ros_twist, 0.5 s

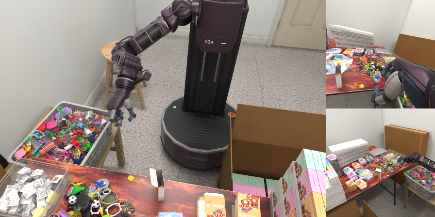R 620 -266 154, 39 34 -86, 84 -51 18, 18, tips 14 18 91, 14 60 92, 5 37 63, -8 33 56, -18 33 50. Camera 1142 -54 728, -73 -13 -67, -18 98 1

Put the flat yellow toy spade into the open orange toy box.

twist: {linear: {x: 0.118, y: 0.049, z: -0.113}, angular: {x: -0.05, y: 0.25, z: 0.17}}
gripper: {position: 0.016}
thumb: {thumb_x: 0.000, thumb_y: 0.002, thumb_z: 0.000}
index: {index_x: 0.001, index_y: 0.002, index_z: 0.000}
middle: {middle_x: 0.002, middle_y: 0.000, middle_z: 0.000}
ring: {ring_x: 0.000, ring_y: 0.000, ring_z: 0.000}
little: {little_x: 0.001, little_y: 0.001, little_z: 0.000}
